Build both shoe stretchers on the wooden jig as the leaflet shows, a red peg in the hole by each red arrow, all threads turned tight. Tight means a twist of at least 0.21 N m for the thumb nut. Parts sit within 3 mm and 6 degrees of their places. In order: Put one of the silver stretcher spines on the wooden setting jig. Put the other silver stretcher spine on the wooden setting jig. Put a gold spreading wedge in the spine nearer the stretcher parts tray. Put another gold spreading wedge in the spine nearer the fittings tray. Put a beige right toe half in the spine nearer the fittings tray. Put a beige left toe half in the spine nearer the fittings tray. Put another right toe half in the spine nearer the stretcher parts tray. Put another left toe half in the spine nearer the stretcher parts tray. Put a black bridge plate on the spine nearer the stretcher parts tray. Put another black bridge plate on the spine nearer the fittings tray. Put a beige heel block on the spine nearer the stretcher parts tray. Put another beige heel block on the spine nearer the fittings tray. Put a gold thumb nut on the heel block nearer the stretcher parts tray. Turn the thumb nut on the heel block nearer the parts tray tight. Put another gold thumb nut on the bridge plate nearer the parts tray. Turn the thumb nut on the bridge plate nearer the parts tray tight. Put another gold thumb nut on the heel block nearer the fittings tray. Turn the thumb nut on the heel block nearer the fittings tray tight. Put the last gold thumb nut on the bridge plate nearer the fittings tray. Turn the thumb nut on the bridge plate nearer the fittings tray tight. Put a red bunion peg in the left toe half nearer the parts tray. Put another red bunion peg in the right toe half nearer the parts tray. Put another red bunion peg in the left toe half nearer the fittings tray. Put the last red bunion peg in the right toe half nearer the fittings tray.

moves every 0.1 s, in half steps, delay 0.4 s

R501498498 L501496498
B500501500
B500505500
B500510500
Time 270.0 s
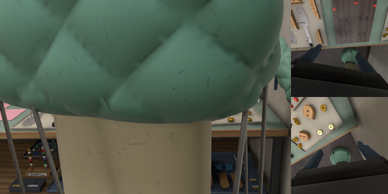C518 R604590538500600500592500461110e606580420 L454565578500600500592500461110e352508502

R498496499 B500516500
B500521500
B500525500
B500530500
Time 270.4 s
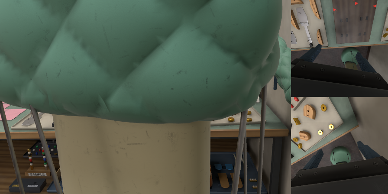C518 R602590539500600500592500461110e604579421 L452565578500600500592500461110e350508503

B500534500
B500538500
B500541500
B500544500
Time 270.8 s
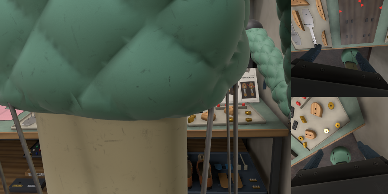C518 R592590544500600500592500461110e594579425 L441566583500600500592500461110e340508507

B500546500
B500548500
L503496495 B500551500
B500551500
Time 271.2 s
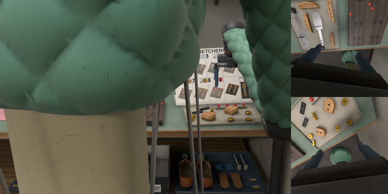C518 R576590550500600500592500461110e577579432 L426565590500600500592500461110e324508514

B500551501
B500552500
B500550500
B500549500
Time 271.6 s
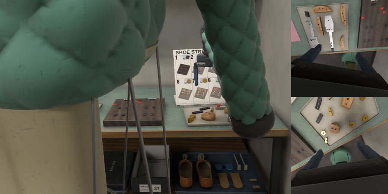C518 R556590559500600500592500461110e558579440 L406566598500600500592500461110e304508522

B500546500
B500546500
B500542500
B500539500
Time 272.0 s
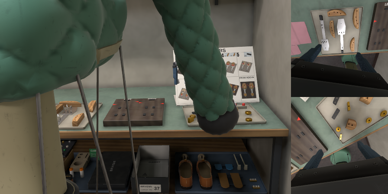C518 R536590567500600500592500461110e538579449 L385566606500600500592500461110e284508531

B500535500
B500530500
B500527500
B500522500
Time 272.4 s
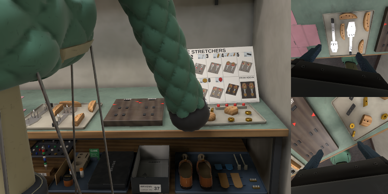C518 R519590575500600500592500461110e521579456 L368566614500600500592500461110e267508538

B500517500
B500511500
B500507500
hold
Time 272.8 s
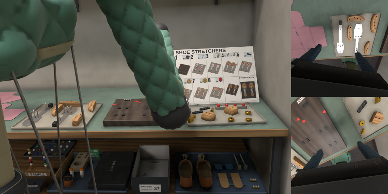C518 R508590579500600500592500461110e510579460 L358566618500600500592500461110e256508543

hold
hold
hold
hold
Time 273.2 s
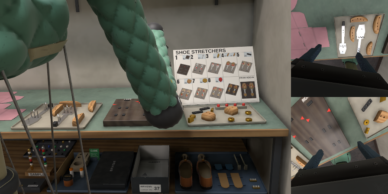C518 R505590580500600500592500461110e507579462 L355565620500600500592500461110e253508544

hold
L501496498e505494511
Le503478518
Le502470520
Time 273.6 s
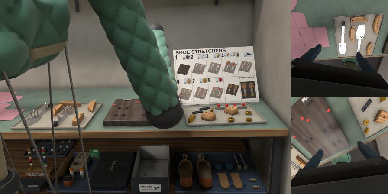C518 R505590580500600500592500461110e507579462 L355565619500600500592500461110e253508544

Le501470518
Le501470518
Le503472518
Le505476517
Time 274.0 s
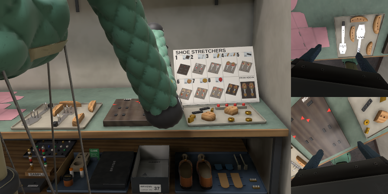C518 R505590580500600500592500461110e507579462 L355566620500600500592500461110e252503546

Le505476517
Le505476517
Le506482515
Le506482515
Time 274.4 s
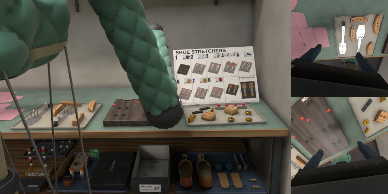C518 R505589580500600500592500461110e507579462 L355565620500600500592500461110e251495549

Le507478517
Le506482515
Le508486514
hold
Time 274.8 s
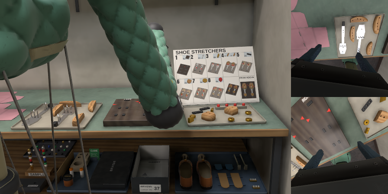C518 R505590580500600500592500461110e507579462 L355566620500600500592500461110e251489551

hold
hold
Re517490510
Re550478506
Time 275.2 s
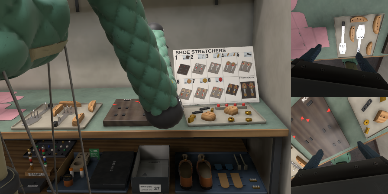C518 R505590580500600500592500461110e507579462 L355565620500600500592500461110e251484552

Re573468506
Re577464507
Re578460509
Re576456511
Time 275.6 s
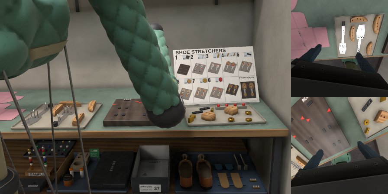C518 R505589581500600500592499461110e512578461 L355565620500600500592500461110e251484552

Re571452515
Re569450515
Re565448516
Re564446519
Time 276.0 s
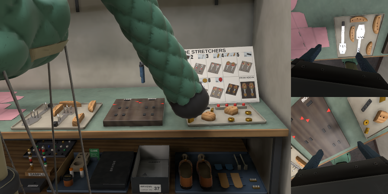C518 R505590580501600500592499461110e529570461 L355565620500600500592500461110e251484552

Re561442522
Re557440523
Re551440525
Re547440526
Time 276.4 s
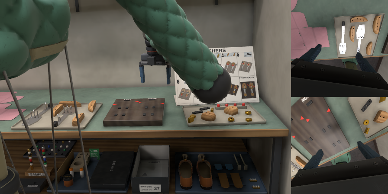C518 R505590580501600500592499461110e544559462 L355565620500600500592500461110e251484552

Re546436528
Re542436529
Re538436531
Re534434532
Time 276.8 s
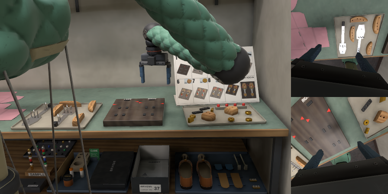C518 R505590580501600500592499461110e557545465 L355565620500600500592500461110e251484552

Re528434533
Re526436532
Re520438534
hold
